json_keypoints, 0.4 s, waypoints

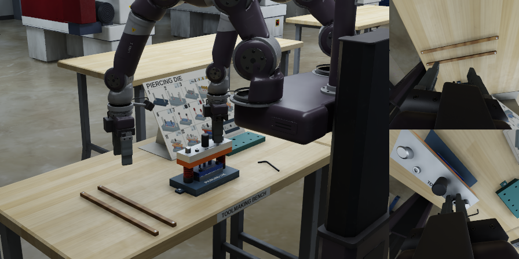R 366 -13 143, -1 -1 -100, 81 -58 0, 12. L 389 359 184, 1 0 -100, 93 -37 1, 70. Base. Camera -702 1198 736, 66 -68 -33, -72 -69 0
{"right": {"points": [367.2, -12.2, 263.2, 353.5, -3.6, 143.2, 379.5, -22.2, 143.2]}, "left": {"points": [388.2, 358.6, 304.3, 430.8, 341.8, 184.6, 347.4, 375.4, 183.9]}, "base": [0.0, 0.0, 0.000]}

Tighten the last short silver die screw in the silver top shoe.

{"right": {"points": [368.7, -16.5, 263.4, 364.7, 4.2, 143.4, 372.3, -37.0, 143.4]}, "left": {"points": [388.3, 358.6, 304.2, 431.0, 341.8, 184.5, 347.5, 375.5, 183.9]}, "base": [-0.1, 0.1, 0.000]}
